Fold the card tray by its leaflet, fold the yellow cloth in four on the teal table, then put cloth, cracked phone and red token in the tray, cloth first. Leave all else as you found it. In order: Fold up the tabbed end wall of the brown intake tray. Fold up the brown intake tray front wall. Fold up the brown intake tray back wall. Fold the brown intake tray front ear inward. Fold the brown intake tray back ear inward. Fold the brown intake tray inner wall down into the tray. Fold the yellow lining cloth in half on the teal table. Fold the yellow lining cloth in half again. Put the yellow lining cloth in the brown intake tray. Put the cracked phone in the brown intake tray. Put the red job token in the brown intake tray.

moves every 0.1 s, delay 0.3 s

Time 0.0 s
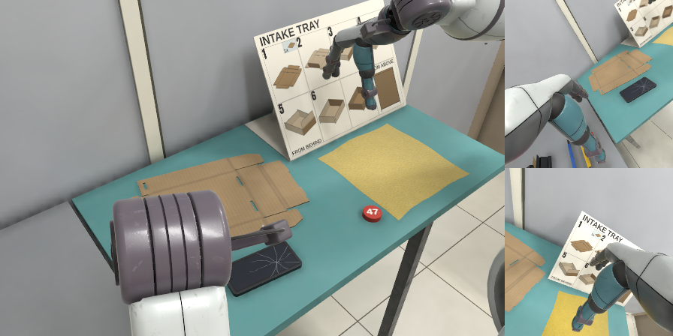C541 R549625461500600499455501589119t521486652i530630654m506630655e668593476 L472625336500600501545501411119t521513652i530370654m506370654e498653237

hold
R500498500e498504500 L500498500
R500493500e496510500 L500494500e499497502
R500488499e494511499 L500488500e498492504
R500482500e494506497 L500482499e498487503
R500477500501500500500e493501496 L501477499e497482503
R500473499e493497496 L501473500e496478504
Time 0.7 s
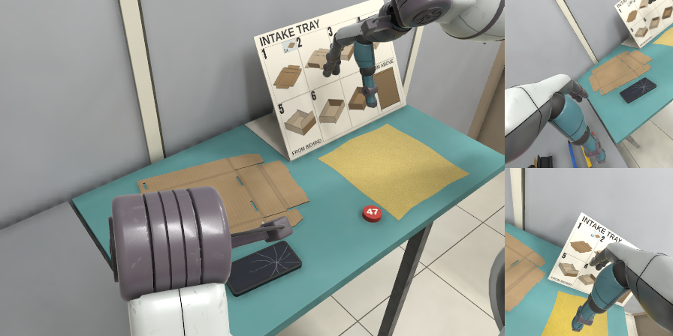C541 R549623461500600499455501589119t521486652i530630654m506630655e668595476 L472623336500600501545501411119t521513652i530370654m506370654e498652238

R500472499e492494496 L500471500e495476504
R500475500e494491496 L499475500500500500500e497478502
R500477500e495490496 L500477500e498480502
R500477500e496489496 L500477500e498480502
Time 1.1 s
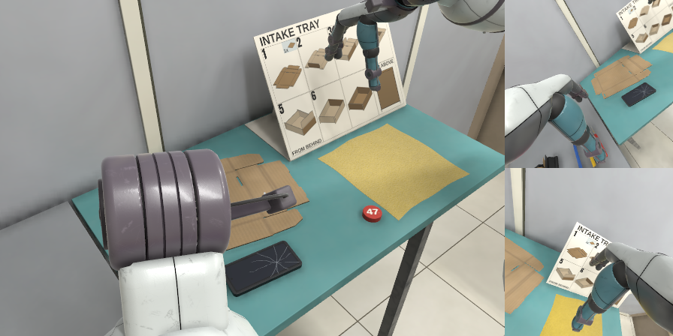C541 R549612461499600500455500589119t521486652i530630654m506630655e665596474 L472613336500600501545501411119t521513652i530370654m506370654e497645240

R500477500e496487496 L500477500e498480501
R500480500e497488496 L500480500e499481501
R500480500e497488496 L500480500e499482501
R500478500e497488496 L500478500e499481502
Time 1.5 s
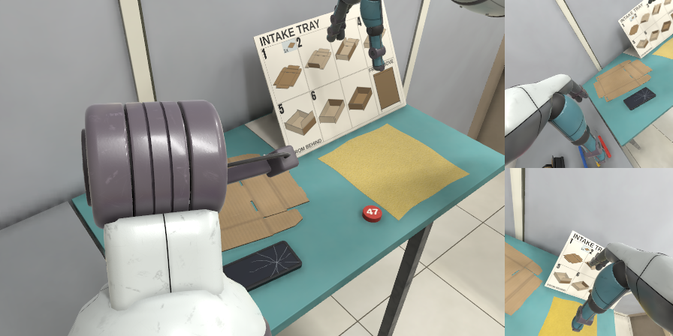C541 R549602461500600500455500589119t521486652i530630654m506630655e663592472 L472603335500600501545501411119t521513652i530370654m506370654e495635241

R500477500e496487495 L500476500e498480502
R500477500e496487495 L500476500e499479502
R500477500e496487495 L500477500e500480501
R500477500e496487494 L500477500e500479501
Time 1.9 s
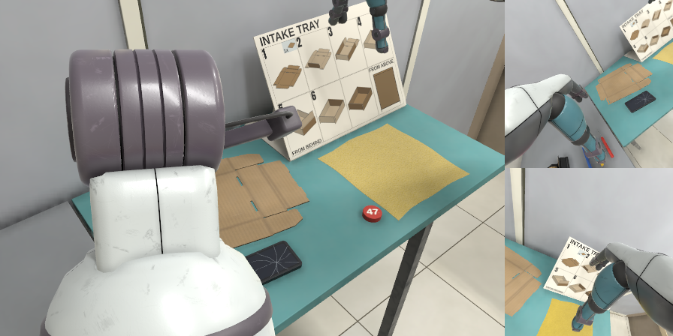C541 R549592461500600500455500589119t521486652i530630654m506630655e661586471 L472593335500600501545501411119t521513652i530370654m506370654e495627242

R500478500e496488493 L500478500e500480501
R500481500e496490493 L500480500e501482501
R500486500e497494492 L500485500e503485501
R499492500e496500492 L500490500e503490501
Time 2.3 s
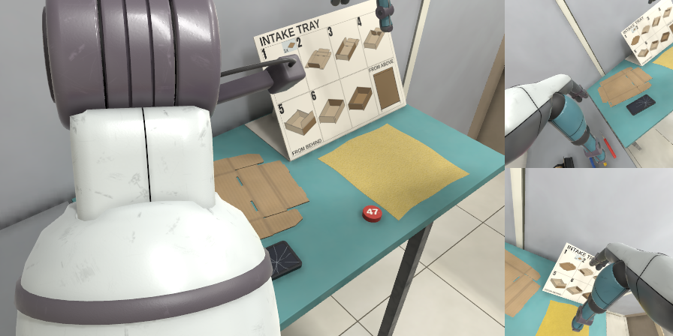C541 R549582461500600500455500589119t521486652i530630654m506630655e660581468 L472583336500600501545501411119t521513652i530370654m506370654e494617243

R499499500500500499500e495508494 L500496501e502496502
R500503501e495509497
R500501501500500500500 L499500500
hold
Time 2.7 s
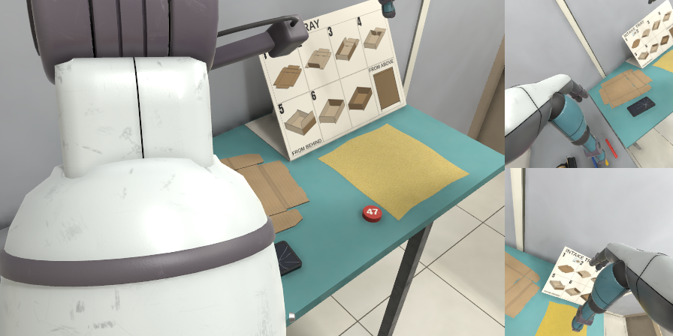C541 R549577461500600500455500589119t521486652i530630654m506630655e658578465 L472578336500600501545501411119t521513652i530370654m506370654e495611243

hold
hold
B500503502
B500508508
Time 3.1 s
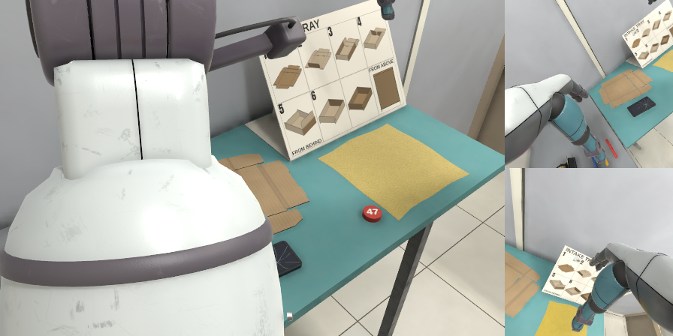C541 R549578462500600499455501589119t521486652i530630654m506630655e657581464 L472578336500600501545501411119t521513652i530370654m506370654e495611243

B501515514
B501521520
B501527525
B500531529
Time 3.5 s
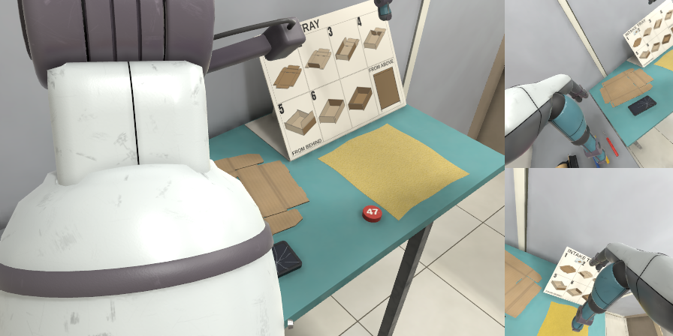C541 R545578460500600499454501589119t521486652i530630654m506630655e655581464 L470578333499600501546501411119t521513652i530370654m506370654e494611241

B500534532
B501535533
B501534533
B501533531
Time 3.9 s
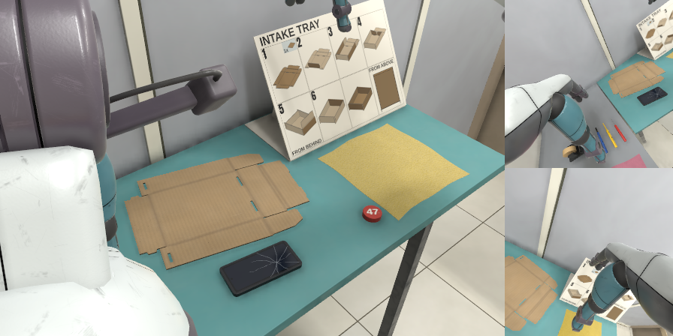C541 R523578446500600499447501585119t521486652i530630654m506630655e634581460 L458578314500600501553501415119t521513652i530370654m506370654e490611227

B501530529
B501526525
B500521520
B500515513
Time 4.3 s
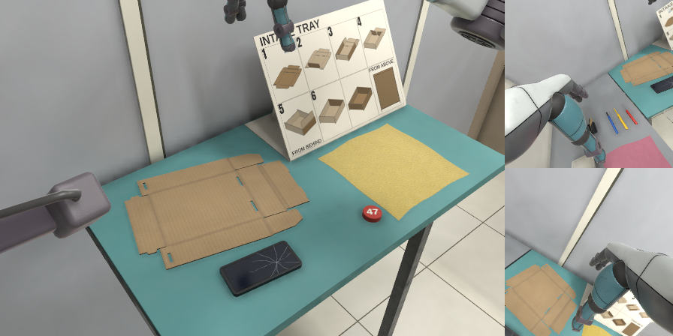C541 R497578428500600499439501580119t521486652i530630654m506630655e606581452 L445578290500600501561501421119t521513652i530370654m506370654e486611206

B500508507
hold
hold
L501499502499500500500
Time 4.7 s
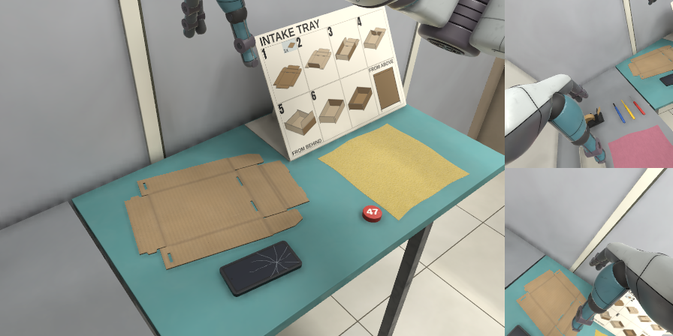C541 R484578416500600500435500576119t521486652i530630654m506630655e589581445 L439578275500600501565501424119t521513652i530370654m506370654e484611192

L500500500
hold
hold
hold
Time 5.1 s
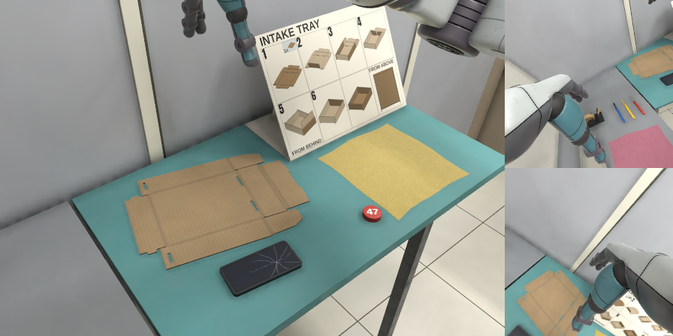C541 R484578417500600499435500576119t521486652i530630654m506630655e589581445 L440578276499600500565501424119t521513652i530370654m506370654e484611192

hold
hold
Li499500500m500508500
Li496500500m500532494
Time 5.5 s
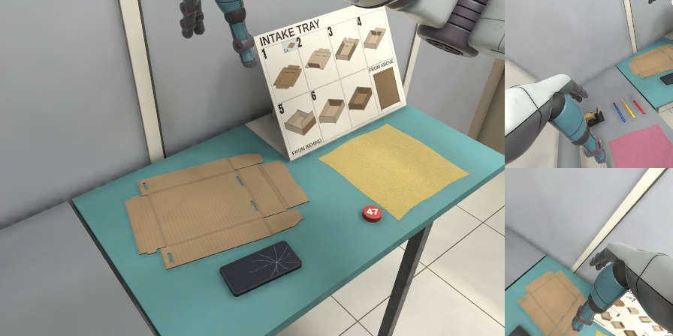C541 R484578416500600500435500576119t521486652i530630654m506630655e588581445 L439578276500600500565501424119t521513652i530370654m506370654e484611191

Li493500499m501562471
Li493500499m502563446
Lm502539452
hold
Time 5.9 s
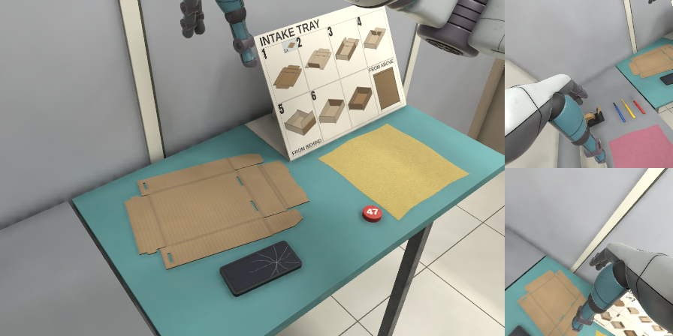C541 R484578416500600499435500576119t521486652i530630654m506630655e588581445 L439578276500600500565501424112t521514652i527371654m506393651e484611192

Lm501503491
Lm501501493
hold
Lm500500497
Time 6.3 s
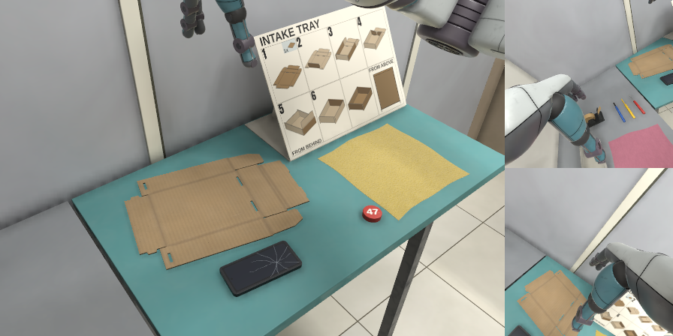C541 R484578416500600499435500576119t521486652i530630654m506630655e588581445 L439578276500600500565501424086t521514652i522371653m508445599e484611192

hold
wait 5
R503520505500495500500e521496511 L499511520500505500500t500498501i500508502e504490490
R506541510500490500500e541494519 L497523539501510500500t500495501i500512502e502485489
R510551514500488500500e545506517 L497528548501513501500t500492501i500514501
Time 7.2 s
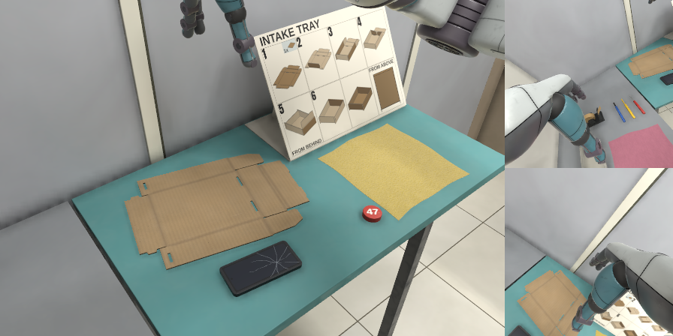C541 R484578416500600499435500576119t521486652i530630654m506630655e588581445 L439578276500600500565501424086t521514652i522371653m508446593e484611191

R509550515499488501500e539520510 L497527549501513501500t500490501i500512500
R508551513499488501500 L497528548501512501500t500489501i500510500
R507551512500488500500 L496529547502512500500t500491501i500510499
R508550511500488500500e531535499 L496528546503513500500t500496499i500510493
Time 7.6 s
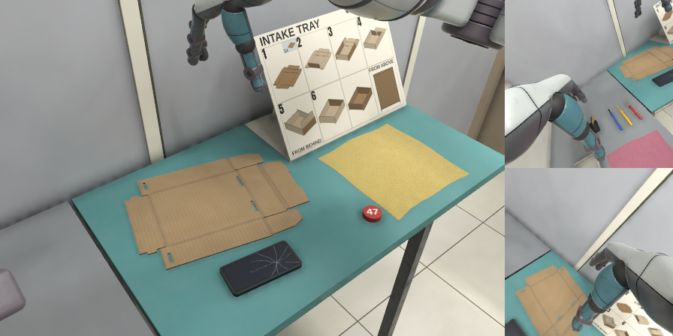C541 R486594420501600501425500567119t521486652i530630654m506630655e601580450 L439586291499600501553501415073t521509653i522385654m508446593e483606189

R508550512500488501500 L496527547503513501500t499498498i501511487
R509551513500488501500 L497527548502512501500t500495499i503509484
R508548513500488501500 L497526547502512501500t500492500i503509488
R507543511499489501500 L497524541503511500500t500491498i501503493
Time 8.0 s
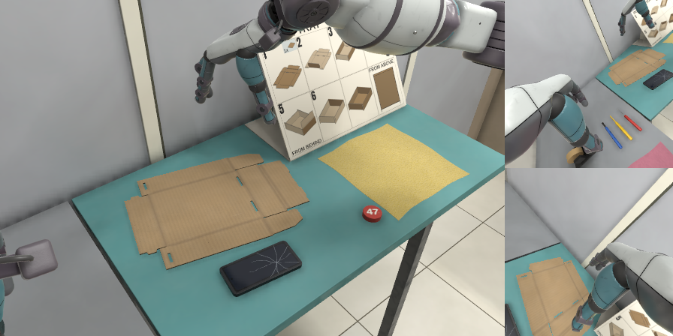C541 R489612424501600501416500554119t521486652i530630654m506630655e614593451 L438597309499600502539502408056t522498654i522397652m508446593e477598191

R506537509499491501500e521512498 L496521535503509500500t500490492i500504498
R506533507500492501500 L497518531502508500500t502489485i500504500
R505529507500493500500 L498516527502507501500t502489482
R505526507500494500500 L498514524502506501500t502490487e487432517
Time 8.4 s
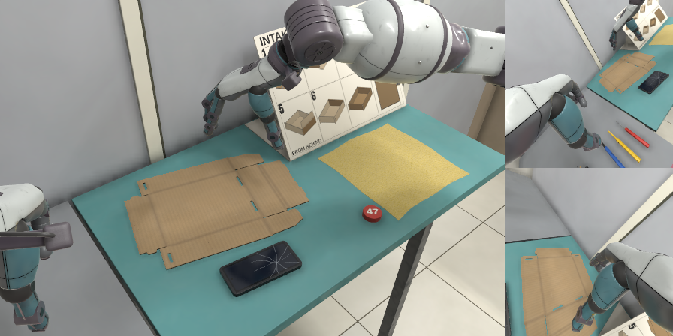C541 R492632429500600500408500539119t521486652i530630654m506630655e626603449 L437607328499600503522503402043t522490653i525409636m508446593e468581195

R504523507500495501500 L498513523502506500500t500499501i501502499e487442526
R504524505500495501500 L498514524502506500500t500503503i500500499e487452530
R503527506500494500500 L497515528502507500500t500500498i500499500
R504533506500493500500 L497518532502508500500t500497495e483467544
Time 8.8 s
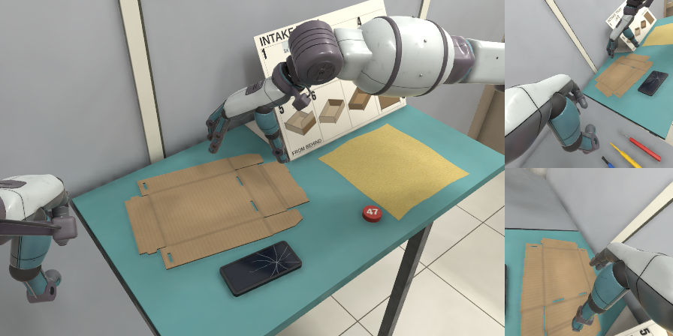C541 R494646433500600501404499528119t521486652i530630654m506630655e631606448 L436615341499600504510504401025t524474634i525413635m508446593e460551201

R504535507500494500500 L498520535502509500500t500496496e483471548
R503534505500496500500 L498521536502509500500t500496499e483484547
R502533502 L498520537502509500500t501495499i501505499m500500499
R501529500 L498521537502510500500t500499500i500501500m500499500
